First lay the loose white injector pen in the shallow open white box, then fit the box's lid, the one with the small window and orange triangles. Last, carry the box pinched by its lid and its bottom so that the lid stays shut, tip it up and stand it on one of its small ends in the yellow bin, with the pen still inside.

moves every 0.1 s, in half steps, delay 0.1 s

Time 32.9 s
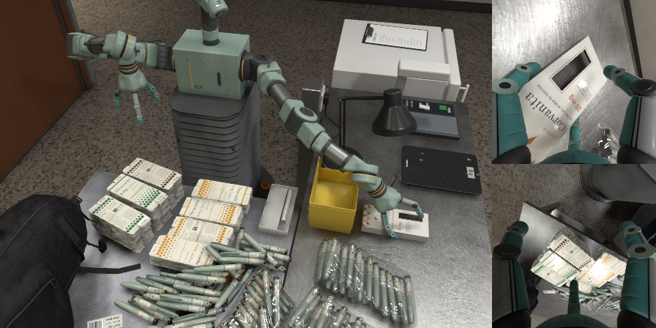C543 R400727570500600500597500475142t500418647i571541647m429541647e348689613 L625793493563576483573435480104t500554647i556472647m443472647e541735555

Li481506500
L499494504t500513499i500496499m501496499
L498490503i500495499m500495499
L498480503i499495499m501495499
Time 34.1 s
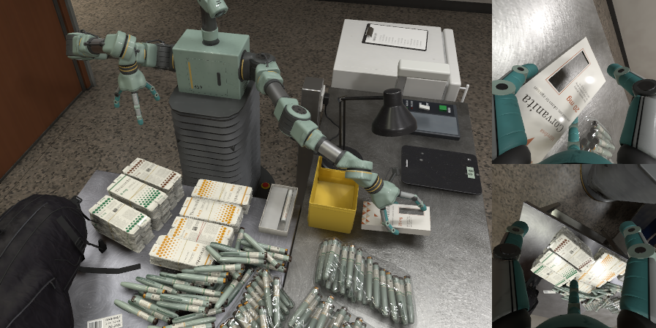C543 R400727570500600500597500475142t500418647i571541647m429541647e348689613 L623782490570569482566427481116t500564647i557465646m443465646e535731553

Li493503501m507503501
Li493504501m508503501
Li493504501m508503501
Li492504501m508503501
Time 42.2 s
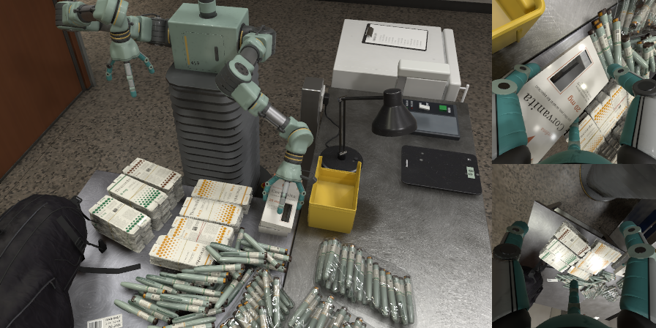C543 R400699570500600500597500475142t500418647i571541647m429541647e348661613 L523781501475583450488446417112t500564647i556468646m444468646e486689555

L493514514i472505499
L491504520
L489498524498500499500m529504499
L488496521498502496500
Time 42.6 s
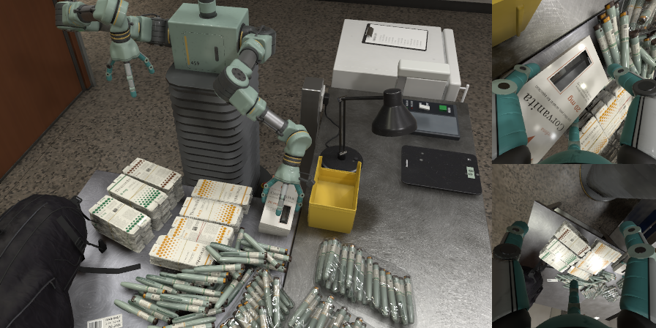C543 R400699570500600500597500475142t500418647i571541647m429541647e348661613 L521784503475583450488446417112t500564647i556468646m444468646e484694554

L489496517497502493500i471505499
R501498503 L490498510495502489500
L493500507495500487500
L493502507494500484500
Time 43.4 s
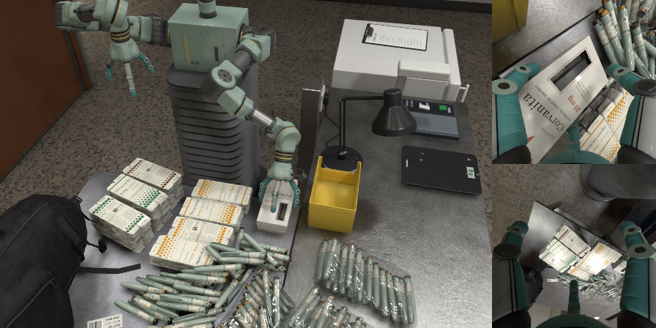C543 R400699570500600500597500475142t500418647i571541647m429541647e348661613 L519785506486582445480443421112t500564647i556468646m444468646e473697558

L501506506e501510498
L502504504494500501500e504506498
L501500503i469505499
Lm531505499
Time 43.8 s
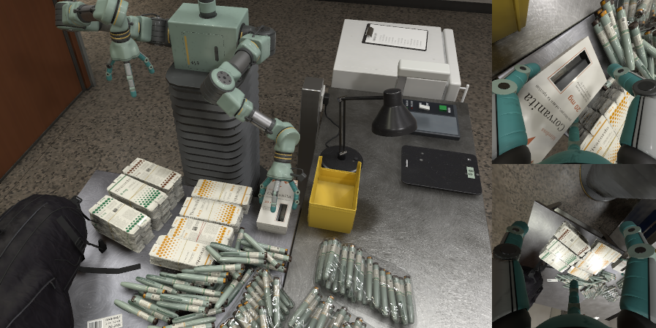C543 R400699570500600500597500475142t500418647i571541647m429541647e348661613 L519787506485580442480440423112t500564647i556468646m444468646e473699558

hold
hold
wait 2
L501500503i468505498
L501502503499500502500
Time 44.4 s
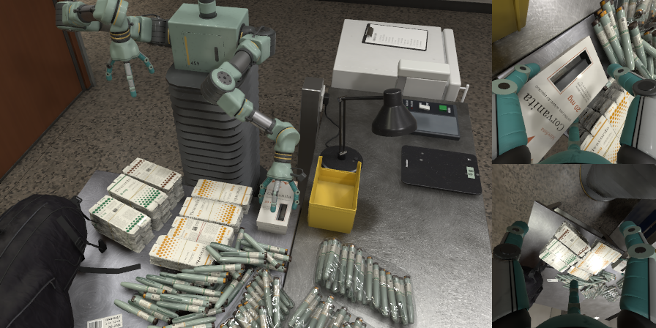C543 R400699570500600500597500475142t500418647i571541647m429541647e348661613 L519786506485580442480440423112t500564647i556468646m444468646e473699558

L501506503m532506498
L502508501
L502510501497500501500
L502512501i467505498
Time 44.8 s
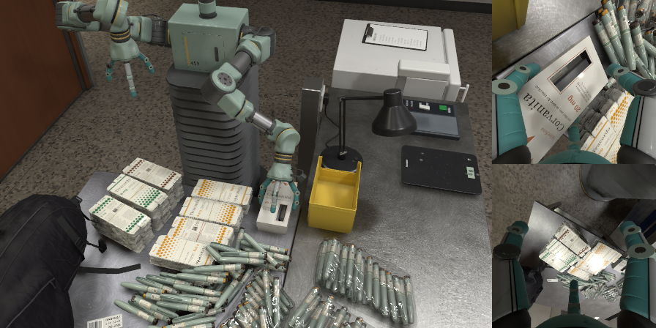C543 R400699570500600500597500475142t500418647i571541647m429541647e348661613 L519788506485579441480439423112t500564647i556468646m444468646e473700558

L501512503
L501512503
L501510503499500502500i467506498m533506498
L501508503
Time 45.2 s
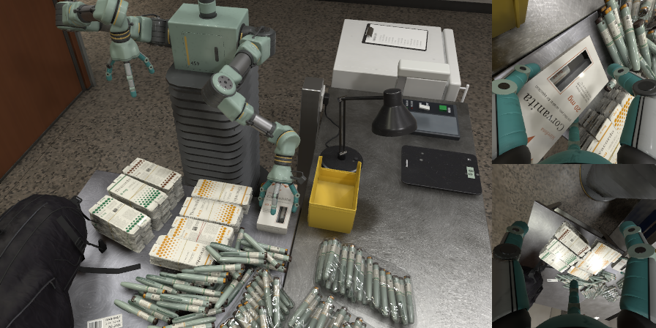C543 R400699570500600500597500475142t500418647i571541647m429541647e348661613 L519790506485579440480439424112t500564647i556468646m444468646e473702558

L502506501497498501500
hold
Li466505498
L499502502500500500500
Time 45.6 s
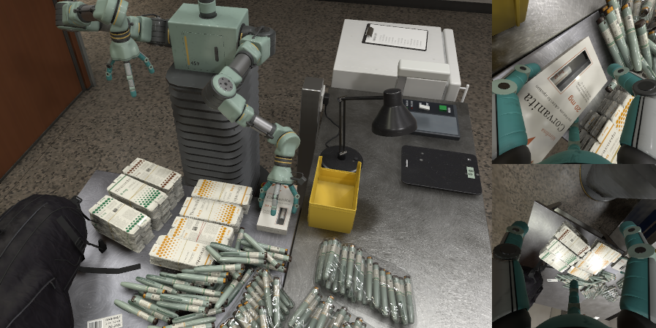C543 R400699570500600500597500475142t500418647i571541647m429541647e348661613 L519791506485578439481438424112t500564647i556468646m444468646e473704558

Lm534506498
hold
L502498501
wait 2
Li465505498
hold
Lm535506498
L501498503
hold
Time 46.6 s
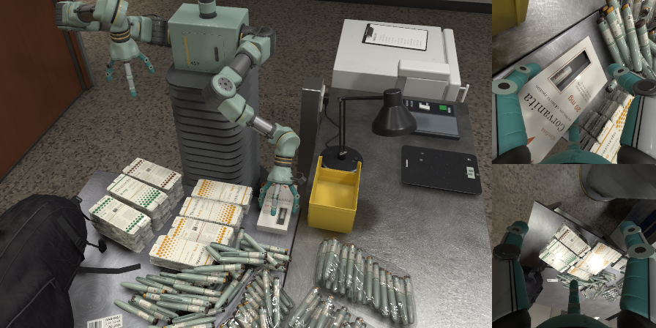C543 R400699570500600500597500475142t500418647i571541647m429541647e348661613 L519791506485578440481438424112t500564647i556468646m444468646e473704558

Lt500505500i469502500m531503500
L500500500t500511500i475499503m525499503
L499502502i477498504m523498504
Li478497504m522498504
Lt500502500i480497503m520498503
Li481497502m518498502
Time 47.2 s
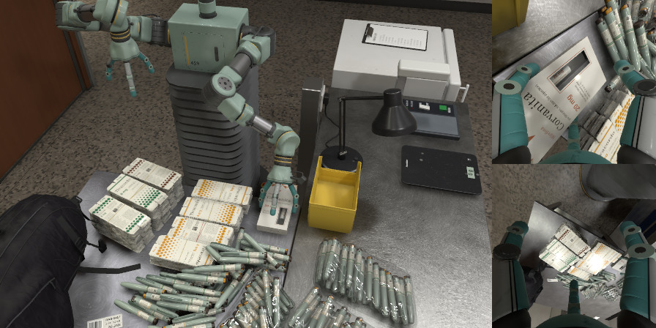C543 R400699570500600500597500475142t500418647i571541647m429541647e348661613 L519790506485578439481438424121t500575647i557466649m444466649e473704558

Li483496501m516497501
Li484496500m514497501
Li486495500m512496500
Li488495500m511496500
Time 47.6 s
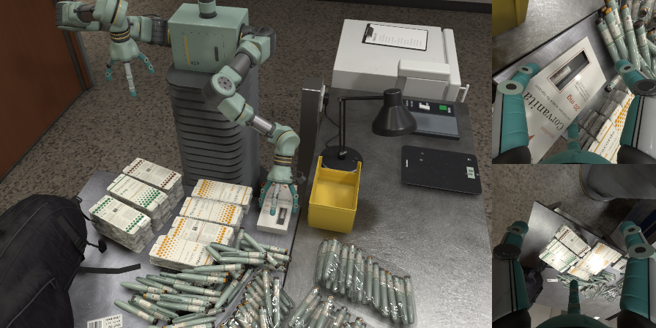C543 R400699570500600500597500475142t500418647i571541647m429541647e348661612 L519790506485578440481438424123t500575647i557464649m444464649e473703558

L501506503i489495500m509496500
Li491495500m507496500
Li493495500m506496500
Li494495500m504496500
Li496495499m503496499
Li497496499m501496499
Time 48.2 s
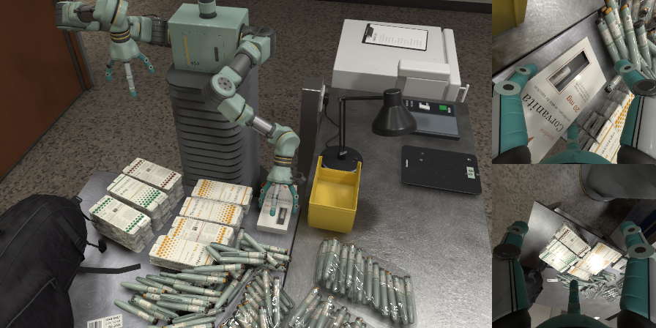C543 R400699570500600500597500475142t500418647i571541647m429541647e348661613 L519791505485578440481438424125t500575647i557462649m443463649e473704558

Li498496499m500496499
Li499496499m499496499
Li500496499m498497499
L502500504i501496499m497497499
R502490501e502494497 L502492504i502496499m496497499e503496499
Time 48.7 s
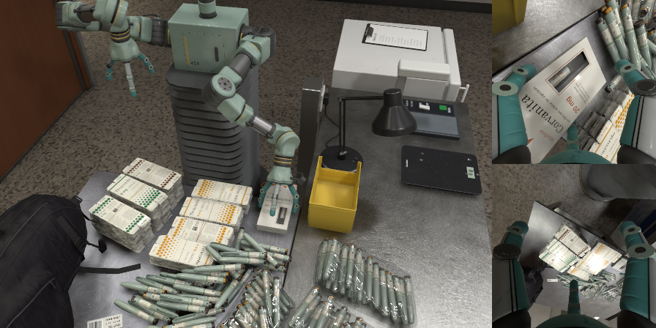C543 R400699570500600500597500475142t500418647i571541647m429541647e348661613 L519791506485578439481437424128t500575647i558461647m441461647e473704558

R502476501e502480497 L502480504i503497499m495497499e503482499
R502458504e502464497 L501462503i504497499m495500499e503466499
R502444504e503450499 L502444501i505503500m497503500e500452500
R502436504e504444501 L501434503i504505500e500444500
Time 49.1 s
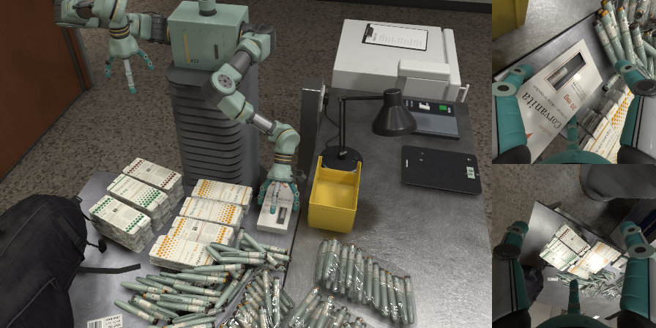C543 R400693570500600500597500475142t500418647i571541647m429541647e349656613 L519786506485578440481438424134t500575647i562458646m436460647e473698558

R501440503e504446498 L501438503e500446500
R501444503e502450497 L501444503m500501500e500450500
R501448503e501452496 L500448500i501501500e501454498
R502448501e501452496 L500448500e501454498
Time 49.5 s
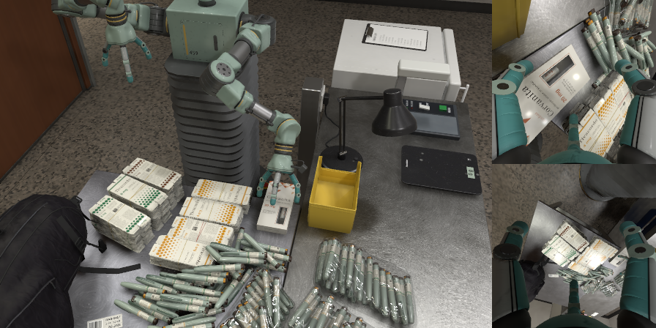C543 R400683570500600500597500475142t500418647i571541647m429541647e349646613 L519775506485578440481438424133t500575647i564462646m436462647e473689558

R501446503e502448497 L502444501e500450500
R501448503e502450497 L501446503e501452498
R501450503e499452497 L501448503e501454498
R501448503e501450496 L501448503e501452498
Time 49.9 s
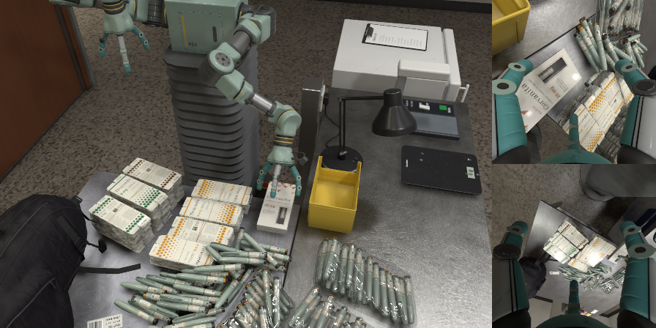C543 R400675570500600500597500475142t500418647i571541647m429541647e349639613 L519767506485578440481438424134t500575647i565463646m436462647e473682558

R501446503e501448496 L501446503e501450498
R502450504e499452494 L501450503e503454499
R502462504e497462493 L501462503e504464498
hold
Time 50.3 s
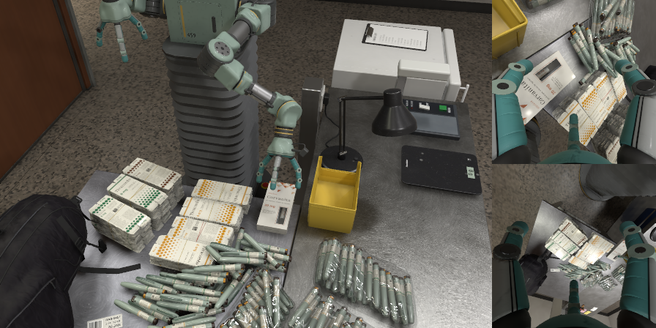C543 R400666570500600500597500475142t500418647i571541647m429541647e349630613 L519759506485578440481438424134t500575647i565463646m436462647e473673558

hold
hold
R502496501 L502496501
hold
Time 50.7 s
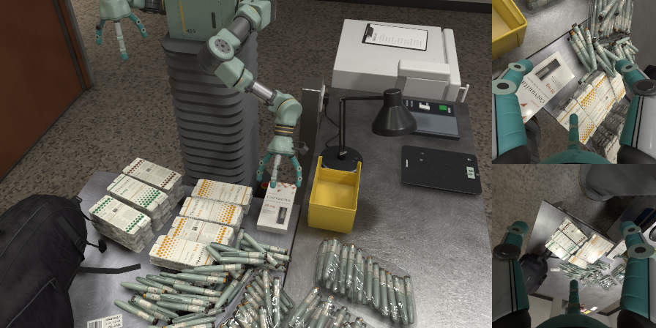C543 R400665570500600500597500475142t500418647i571541647m429541647e348628613 L519758506485578440481438424134t500575647i565463646m436462647e473670558

hold
L501494506501498503500t500497500i496502500m502502500
L503496507500494507500t500488500i489506500m510506500
L503496509501486513500i489506500m510506500
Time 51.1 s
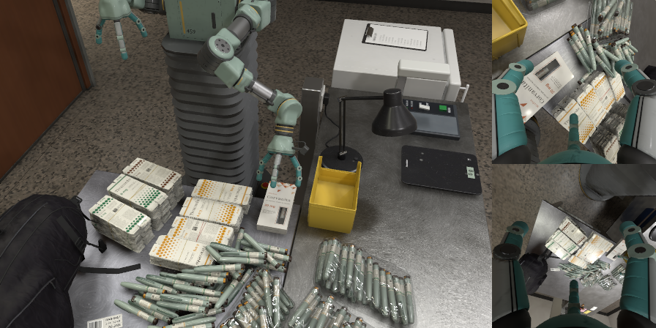C543 R400665570500600500597500475142t500418647i571541647m429541647e348627613 L519757506484578440483438424126t500571647i561465647m438464647e474670558

L504498512502480518500t500491500i489506500m510506500
L503498517502472526500t500495500i490506500m510506500
L504496519501468530500t500496500i495503500m504503500
L505496521502466533500t500495500i496503500m504502500e523486491
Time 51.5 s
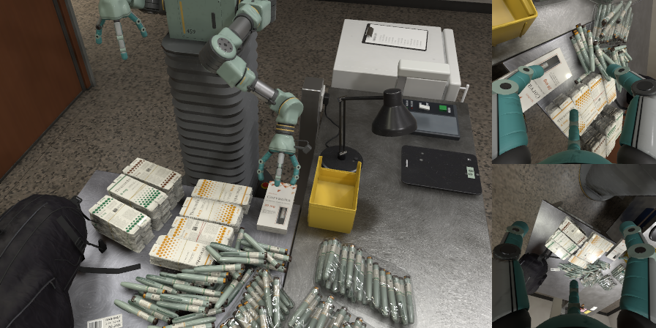C543 R400665570500600500597500475142t500418647i571541647m429541647e348627613 L519757508483577438499437422102t500562647i550471646m450471647e475669557

L507496522503466531500t500493500i498501500m503502500e526480491
L508498520503466531500t500501500i493504500m506504500
L505498521503466531500t500501500i499500500m502501500e513496495
L505498521503466534500t500501500i498501500m502501500e501512498
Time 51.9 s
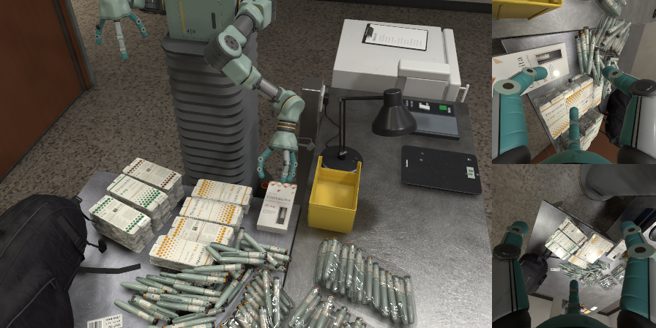C543 R400665570500600500597500475142t500418647i571541647m429541647e348627613 L520757511482574436530442425092t500558647i545474646m454474647e480666555

L505496521503466534500t500492500i493504500m508504500e501510498
L504500522503466531500t500496500i502499500m499499500e494520501
L505496521503464531500e497512501
L505496521503464531500i505497500e503508499
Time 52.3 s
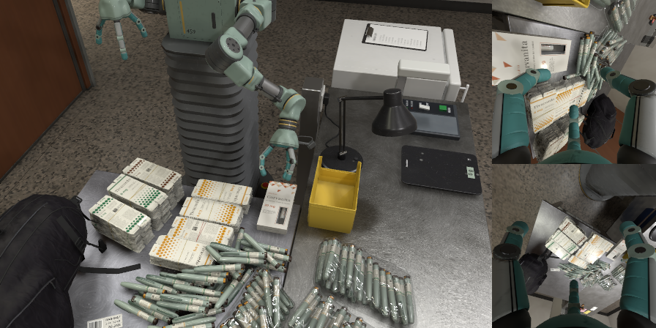C543 R400665570500600500597500475142t500418647i571541647m429541647e348627612 L521757514481572433556452433088t500554647i545474647m456474647e480668555

L505498521502466533500e501510498
L506502523502466533500e500518500
L506504526503466534500e501520498
L509510530503466534500e503530499
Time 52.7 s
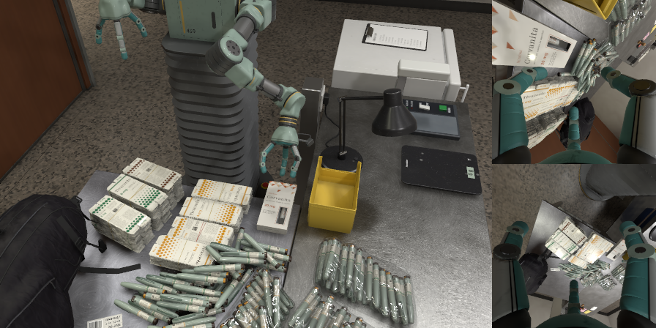C543 R400665570500600500597500475142t500418647i571541647m429541647e348627612 L522757517482570431575464444092t500554647i547473647m454473647e480670555

L510512536505468535500e503536499
L508514537503468534500e496542502
L510518538506468533500e501544503
L510518538505468535500e499550504
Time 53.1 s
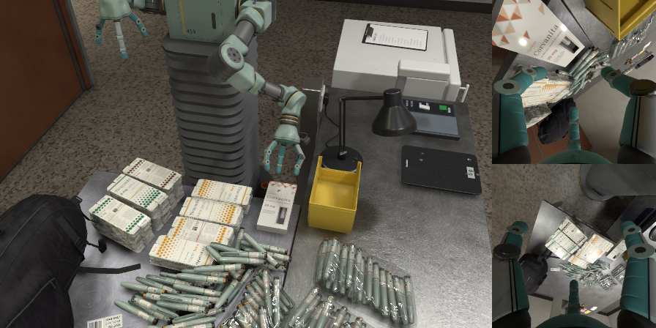C543 R400665570500600500597500475142t500418647i571541647m429541647e349627613 L523761524482568429592485462092t500554647i547473647m454473647e480677555

L512518540505468535500e501544503
L511518541505468535500e500552507
L510518538503468534500e504544505
L509518540503470534500e499552509
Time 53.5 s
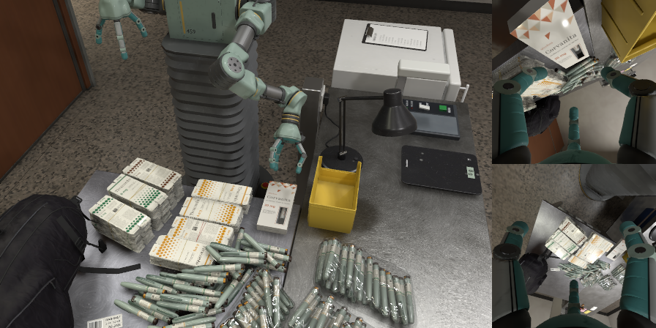C543 R400665570500600500597500475142t500418647i571541647m429541647e348627613 L525764530481566428598507481092t500554647i547473647m453473647e481686556

L510518538505470535500e505544506
L509518540505470535500e507544507
L510516538505468535500e506542509
L509518540505468535500e505544511
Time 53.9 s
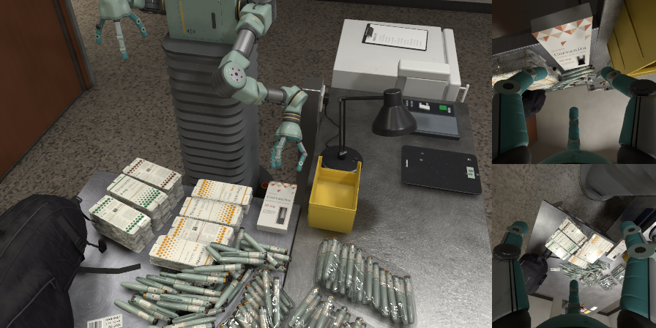C543 R400665570500600500597500475142t500418647i571541647m429541647e348627613 L526767535481565426597525497092t500554647i547473647m453473647e482692557

L510518538505468535500e500548514
L510518538505468535500e505540511
L510520536503468534500e504540512
L507522529503470534500e507536512
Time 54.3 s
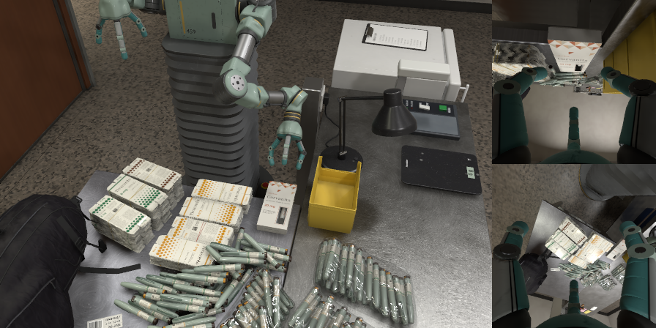C543 R400665570500600500597500475142t500418647i571541647m429541647e348627613 L528771542483563425586547519092t500554647i547473647m453473647e483702560

L504526519504472537500e504538515
L501530506503474538500e501536516
L499534494502474540500e501534516
L497536486500474539500e509528511
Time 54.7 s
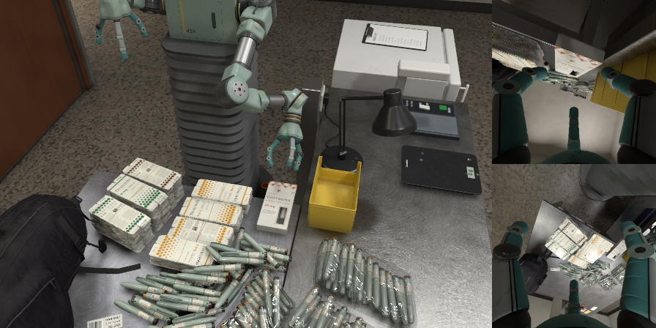C543 R400665570500600500597500475142t500418647i571541647m429541647e348627612 L529776544482562423572562532092t500554647i547473647m453473647e484708562

L497538483499474540500e508526510
L496538481499474540500e507526512
L495538482499476540500e503530514
L494538481500476539500e508524510
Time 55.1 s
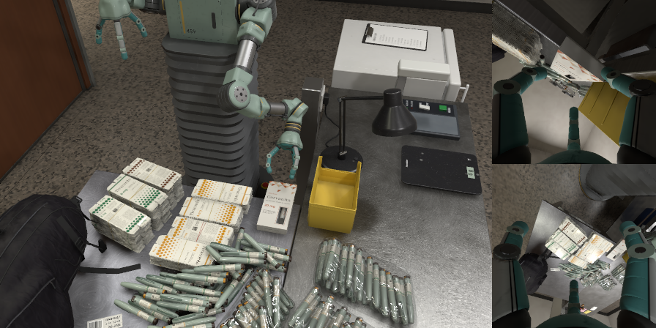C543 R400665570500600500597500475142t500418647i571541647m429541647e348627612 L528784540479556420546578542092t500554647i547473647m453473647e485715565

L495538482500476539500e512520508
L495534482501476537500e513516506
L496530485500480532500e510514507
L498522489500484524500e505512506
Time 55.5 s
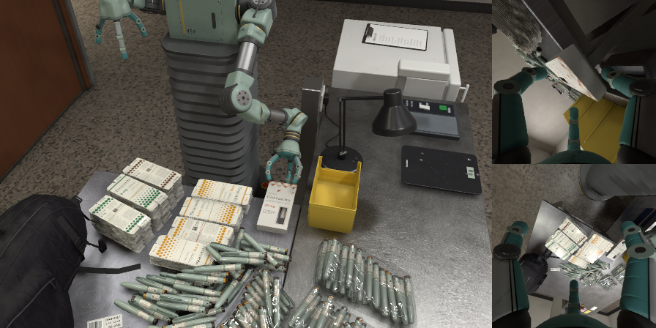C543 R400665570500600500597500475142t500418647i571541647m429541647e349627613 L527790537478551417521585548092t500554647i547473647m453473647e486719567

L499514494499490516500e503510507
Le501506503
L499500502501498503500
hold
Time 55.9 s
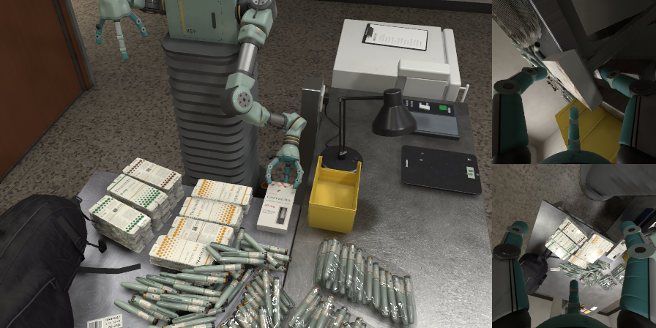C543 R400665570500600500597500475142t500418647i571541647m429541647e348627612 L526792536478550416513587548092t500554647i547473647m453473647e486721568

hold
hold
L500498490
L497500476
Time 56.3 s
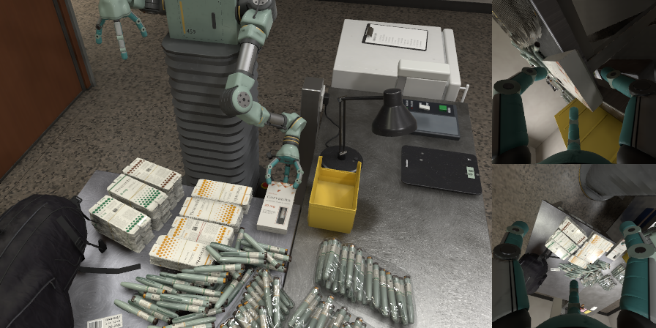C543 R400665570500600500597500475142t500418647i571541647m429541647e349627613 L526792535479550416512587549092t500554647i547473647m453473647e486720568

L492500458
L489502449t500497500i498501500m502502500e503476485
L488496450t500496500i495503500m505503500
L489492463t500497500i497502500m502502500
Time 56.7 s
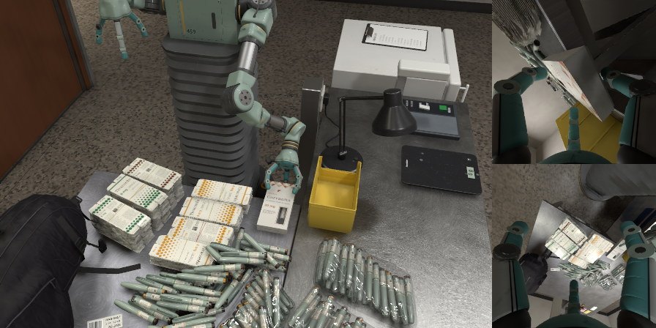C543 R400665570500600500597500475142t500418647i571541647m429541647e349627613 L525793527478550416512587548088t500552647i545474647m455474647e487716565

L494482481m502501500
L499474494t500495500i494503500m506503500
L502470504t500491499i489506499m511506499
L501468506t500492499i491505499m509505499
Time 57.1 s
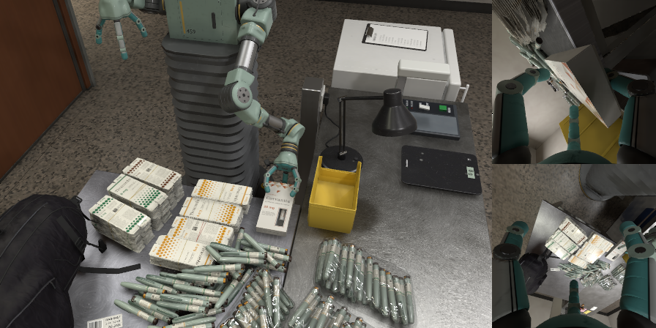C543 R400665570500600500597500475142t500418647i571541647m429541647e348627613 L524790525479550416512587549076t500548647i539477646m461477647e486713564

L502470504t500493499i491505498m509505498
L501472503t500498500i498501500m502501500
L501472503t500497499i497502499m503502499
L499472502t500501500i501499500m499499500
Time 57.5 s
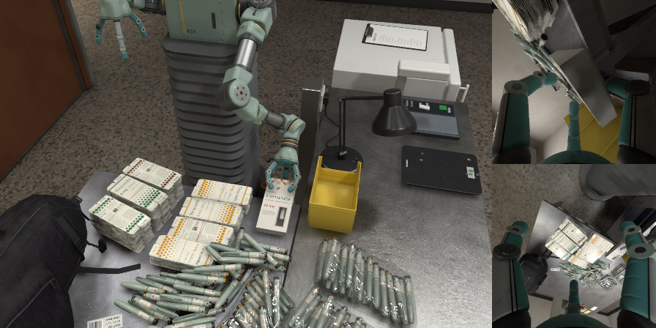C543 R400665570500600500597500475142t500418647i571541647m429541647e348627613 L524785525479550416512587549062t500542646i533481645m467481646e484711563

L500470500t500498500i498501500m502501500
L500470500t500501501i502499501m498499501
L500472500t500498500i498501500m502501500
L501474498t500501500i502499500m498499500
